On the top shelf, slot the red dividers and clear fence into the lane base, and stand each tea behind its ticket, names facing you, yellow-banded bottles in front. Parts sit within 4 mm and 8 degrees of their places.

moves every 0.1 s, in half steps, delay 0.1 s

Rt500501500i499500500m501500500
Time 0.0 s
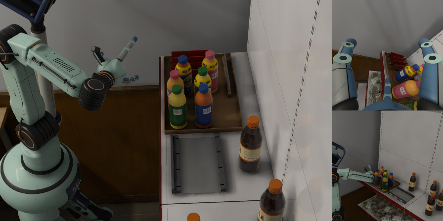C545 R445744562527522594596500473142t500418647i571541647m429541647e359719553

R500498500t500512500i490494500m510494500
R500496500
R500496500t500510499i491495499m509495499
Rt500507499i491495499m509495499
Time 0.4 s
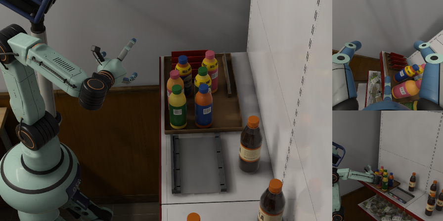C545 R445743562527522594596499473123t500430647i560535647m440535647e359719553

R500498500t500506500i490495500m510495500
Rt500505500i490494500m510494500
Rt500506500i489494500m511494500
Rt500507500i490494500m510494500
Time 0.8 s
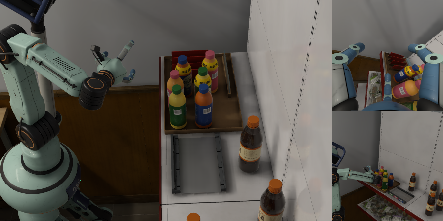C545 R445743562527522594596499473100t500438646i548528647m452528647e359719553

Rt500508500i490494500m510494500 B504500505
Rt500509500i490494500m510494500 B515502519
Rt500509500i490494500m510494500 B529505536
Rt500509500i490494500m510494500 B540507550
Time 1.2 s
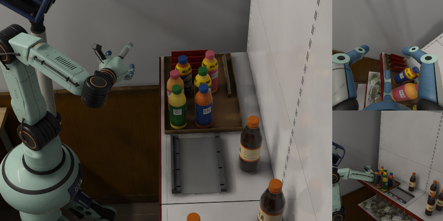C545 R449743566522522595598499478074t500449646i536521647m464521647e365719552

Rt500511500i490494500m510494500 B544507556
Rt500512500i490494500m510494500 B542507554
Rt500512500i489494500m511494500 B534506544
Rt500512500i489494500m511494500 B520503526
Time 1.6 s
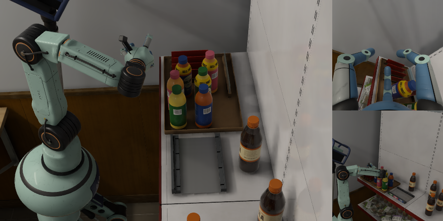C545 R465743578506522597600500494046t500463647i524514647m476514647e382719552

Rt500512500i490494500m510494500
Rt500512500i495497500m505497500
Rt500512500i497498500m503498500
Rt500503499i495497498m505497498
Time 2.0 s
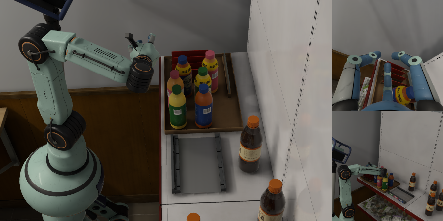C545 R464743580505522597600499495023t500478647i516509647m484509647e383719552

Rt500509495i485491492m515491492
Rt500503499i497498498m503498498
Rt500510497i491495495m509495495
Rt500514494i486492490m514492490
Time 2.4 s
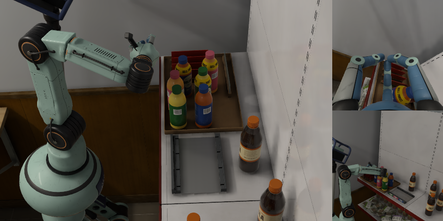C545 R465743580505522597600499495005t500485644i508504643m492504643e383719552

Rt500498503i507504504m493504504
hold
E494500
E477500
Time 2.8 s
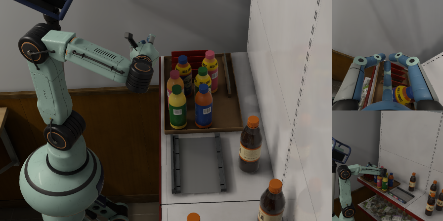C545 R465743580505522597600499495015t500484647i513507646m487507646e383719552

Rt500499500 E458500
E451500
E464500
hold
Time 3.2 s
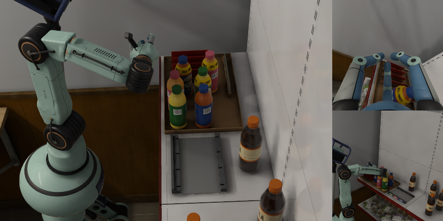C545 R465743580505522597600499495017t500483647i514508647m486508647e383719552

hold
hold
hold
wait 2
R493510507494498509500
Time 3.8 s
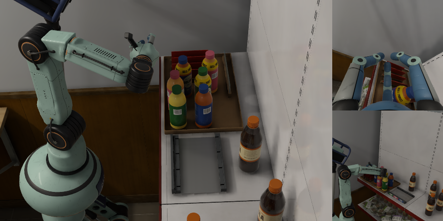C545 R465743580505522597600499495017t500483647i514508647m486508647e383719552

R487524515486496521500
R478538523476496535500
R469552529468496545500
R463560528459498549500
